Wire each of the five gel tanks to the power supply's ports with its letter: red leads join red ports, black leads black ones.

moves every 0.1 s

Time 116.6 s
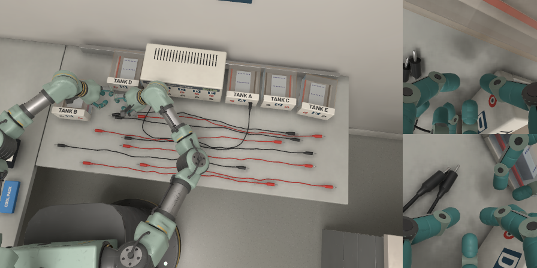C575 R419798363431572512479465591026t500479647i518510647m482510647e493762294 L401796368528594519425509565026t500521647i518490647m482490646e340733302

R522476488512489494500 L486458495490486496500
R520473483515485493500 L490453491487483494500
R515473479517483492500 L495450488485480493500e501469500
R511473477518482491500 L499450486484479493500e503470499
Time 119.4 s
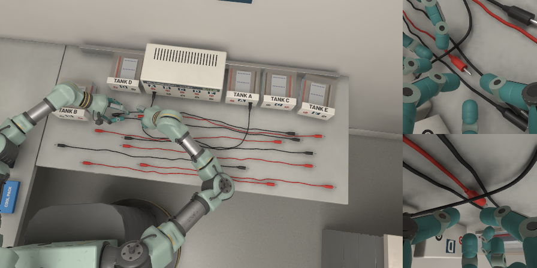C575 R442797351448577538418468452026t500479647i518510647m482510647e514769274 L420798351569572493456535417026t500521647i518490647m482490646e336744300

hold
hold
R497494499504495497500 L497495500505504501500
R496491498508490494500 L495490502509508501500
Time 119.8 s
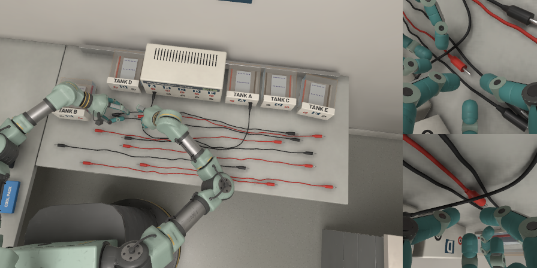C575 R442797351448577538419470450026t500479647i518510647m482510647e514769274 L420798351569572494455536418026t500521647i518490647m482490646e336744300

R494488498511485491500 L494487505514512502500
R492488497513483489500 L492487507516514503500
R490488497514482488500e492500507 L492487509517515503500
R489488497514481488500 L491488511517515503500
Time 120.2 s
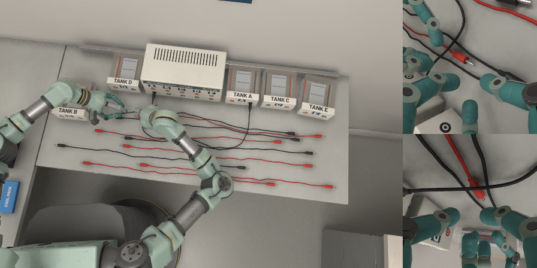C575 R440794350450577539427486433026t500479647i518510647m482510647e514768275 L418794354566575496443546432026t500521647i518490647m482490646e336742300

R489488498514481488500 L491487511518515503500
R488488498514481488500 L491488512518515503500
R487489497514481488500 L490488511518516503500
R487489497514481488500 L490488512518516503500
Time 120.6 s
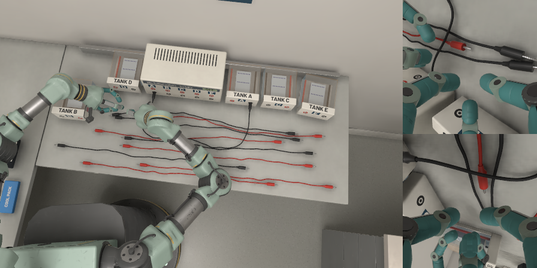C575 R436791350451577541441505419026t500479647i518510647m482510647e512767277 L415791358563578500432555452026t500521647i518490647m482490646e337740301

R488489497514481488500 L490488512518516503500
R488489498514481488500 L491489512518515503500e505492502
R488488498515481488500 L491489512518515503500e504494501
R487489498515481488500 L491489511518515503500e504495502
